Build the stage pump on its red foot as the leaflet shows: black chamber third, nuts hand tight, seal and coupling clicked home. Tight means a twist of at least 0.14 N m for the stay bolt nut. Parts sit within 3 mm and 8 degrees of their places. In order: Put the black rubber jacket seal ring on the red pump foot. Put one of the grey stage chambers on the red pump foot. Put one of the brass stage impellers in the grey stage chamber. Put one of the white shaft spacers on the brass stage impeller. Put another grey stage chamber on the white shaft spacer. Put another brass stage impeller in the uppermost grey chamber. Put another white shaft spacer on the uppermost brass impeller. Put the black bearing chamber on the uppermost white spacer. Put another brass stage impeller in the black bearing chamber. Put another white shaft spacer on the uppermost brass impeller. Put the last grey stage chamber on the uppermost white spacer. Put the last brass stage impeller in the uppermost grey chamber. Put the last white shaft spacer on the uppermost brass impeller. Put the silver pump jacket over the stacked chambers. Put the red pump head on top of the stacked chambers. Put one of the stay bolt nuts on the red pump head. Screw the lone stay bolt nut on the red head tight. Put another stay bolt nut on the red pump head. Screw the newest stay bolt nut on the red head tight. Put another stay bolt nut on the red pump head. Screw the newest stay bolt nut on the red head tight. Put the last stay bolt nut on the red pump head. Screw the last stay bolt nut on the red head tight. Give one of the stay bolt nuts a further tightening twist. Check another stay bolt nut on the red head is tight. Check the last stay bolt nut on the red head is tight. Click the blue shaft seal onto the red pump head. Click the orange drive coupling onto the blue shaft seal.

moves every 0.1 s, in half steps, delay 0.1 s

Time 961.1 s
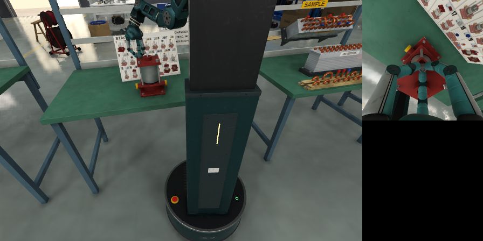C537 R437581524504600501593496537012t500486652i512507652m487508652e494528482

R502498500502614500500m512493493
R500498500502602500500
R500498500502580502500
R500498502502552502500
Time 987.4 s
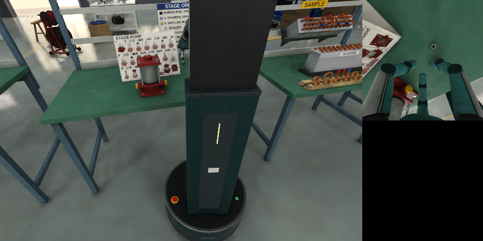C537 R510606550501600499549498413029t500477652i520511653m480511653e527543470

R537558507502532498500
R518540503502514498500
R504520501502504498500
hold
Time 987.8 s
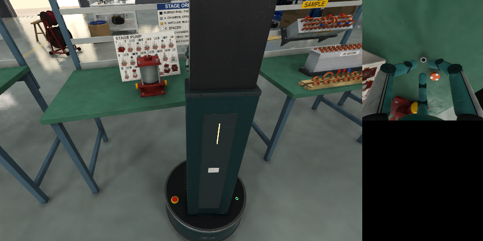C537 R519619551500600500525500403029t500477652i520511653m480511653e529543471

hold
R500500500
R500502500500498500500
R502504500500490500500
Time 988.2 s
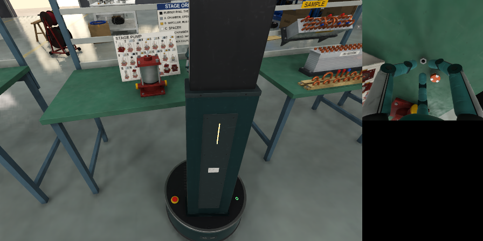C537 R519619551500600500524500403029t500477652i520511653m480511653e529543470

R502508500500478500500
R500514500500462500500
R500520498500450500500
R502520498500446500500
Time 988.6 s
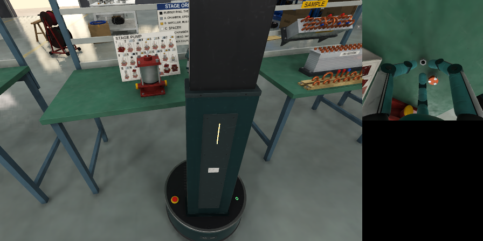C537 R519621551500600500539500408029t500477652i520511653m480511653e530543472

R502518500500452500500
R502520500500468500500
R500524500500486500500
R500524498500496500500
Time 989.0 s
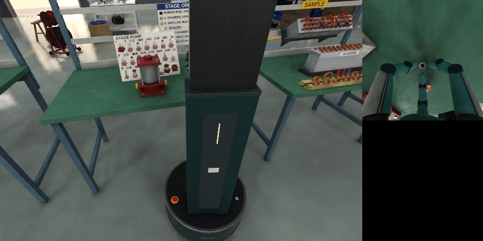C537 R519626551500600500567500425029t500477652i520511653m480511653e531540477

R502518498
R502510498
hold
hold
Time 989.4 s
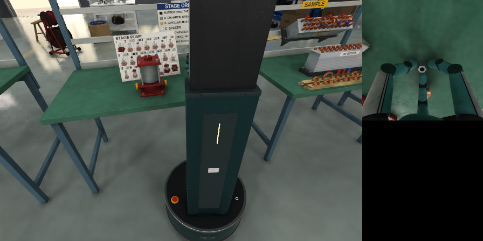C537 R519629550500600500568500427029t500477652i520511653m481511652e531539480

Rt500502500i497498500m502499500
Rt500504500i495497500m504497500
Rt500504500
Rt500504500i495497500m504498500
Rt500504500i495497500m504498500
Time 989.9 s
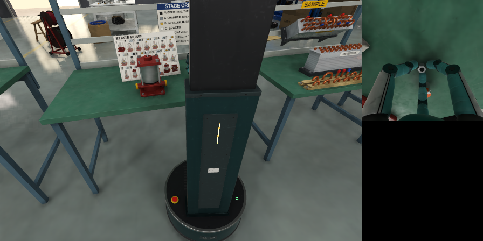C537 R520629550500600500568500427021t500480652i516509653m484509652e531539480

Rt500504500m504498500
Rt500504500i495497500m504498500
Rt500502499i496498498m504498498
Rt500506497i491495495m509495495
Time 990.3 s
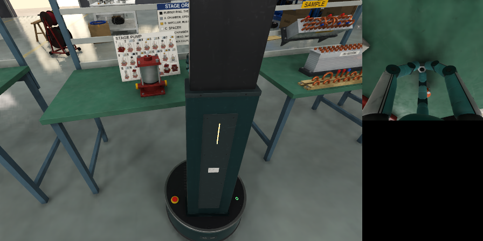C537 R520629551500600501568500427014t500484653i512507653m486508653e531539480

Rt500510494i487492491m514492491
hold
hold
Rm512493493
hold
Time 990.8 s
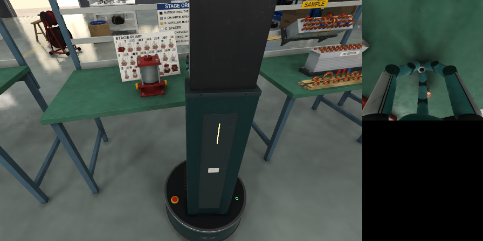C537 R519629550500600500568500427012t500484652i511506652m488507652e531539480

hold
R498490500
R498478502
R500462502
R498454498498496500500
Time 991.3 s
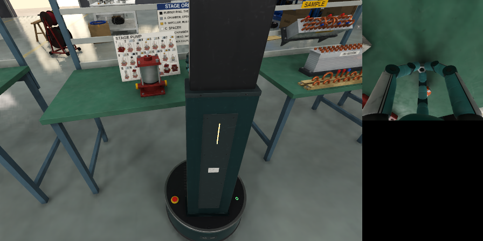C537 R519627551500600500568500427012t500484652i511506652m488507652e531540478

R487450493498484500500
R473450491496468499500
R460448486494452499500
R450446482492440500500
